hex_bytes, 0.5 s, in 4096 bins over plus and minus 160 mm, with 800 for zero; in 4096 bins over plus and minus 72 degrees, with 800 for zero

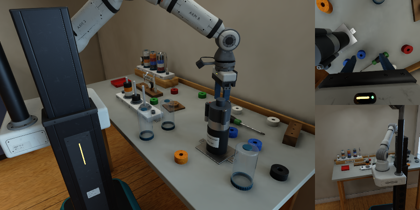R 223 325 682, -1 100 0, -7 0 100, 70. Base. Camera 465, -3 44 90, 100 6 0

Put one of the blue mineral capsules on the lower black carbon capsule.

62466EBA08018018225C9800800800
